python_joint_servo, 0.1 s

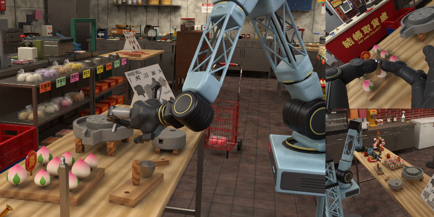R joints -26 26 27 122 85 -81 82, 645 275 227, 84 -47 -27, -55 -70 -46, 6, tips 0 -17 158, 30 95 176, 0 12 160, -30 96 176. Torso joints 378. Camera 313 1403 539, 17 -96 -22, -98 -18 3
arm.servo_j([-0.459, 0.453, 0.470, 2.124, 1.482, -1.411, 1.427])
arm.gripper.move(0.006)
arm.move_thumb(0.000, -0.017, 0.158)
arm.move_index(0.030, 0.095, 0.176)
arm.move_middle(0.000, 0.012, 0.160)
arm.move_ring(-0.030, 0.096, 0.176)
torso.move(0.378)

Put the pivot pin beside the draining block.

arm.servo_j([-0.473, 0.573, 0.523, 1.992, 1.610, -1.602, 1.307])
arm.gripper.move(0.000)
arm.move_thumb(0.000, -0.012, 0.155)
arm.move_middle(0.000, 0.003, 0.155)
